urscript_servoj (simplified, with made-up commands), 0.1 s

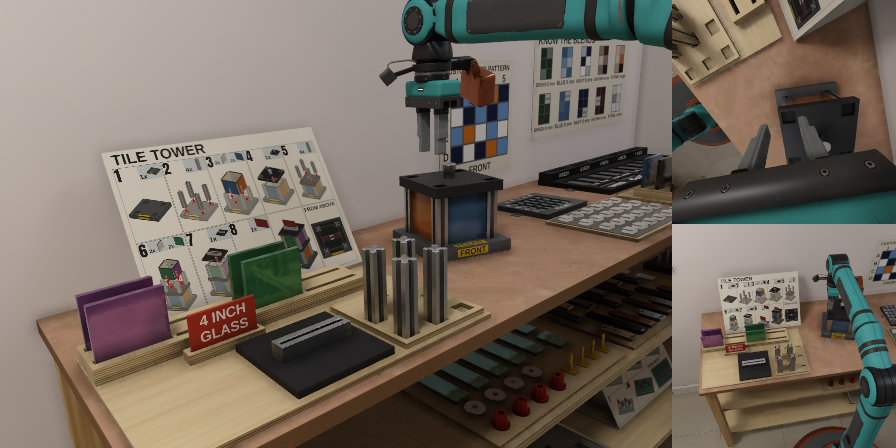R joints -9 0 88 0 92 101, 645 91 227, 0 0 -100, 100 -3 0, 40. Base. Camera -189 708 371, 87 -42 -27, -45 -89 -5
servoj([-0.1555, -0.0052, 1.5337, -0.0040, 1.6098, 1.7571])
rq_move(162)
set_base([0.000, 0.000, 0.0000])

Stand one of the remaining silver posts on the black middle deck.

servoj([-0.2730, -0.0730, 1.6338, 0.0037, 1.5816, 1.7879])
